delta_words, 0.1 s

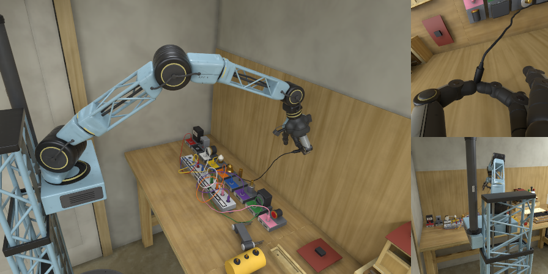R 444 586 1013, 39 92 8, -20 0 98, 0, tips 0 -17 157, 30 95 176, 0 3 159, -30 94 176. Base. Camera 973, 2 47 88, 100 -5 0

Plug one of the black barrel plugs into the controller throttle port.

R right 7 up 52 near 21 cw 2 tipright 4t500509496i500500500m500484489r500500499 B500500500
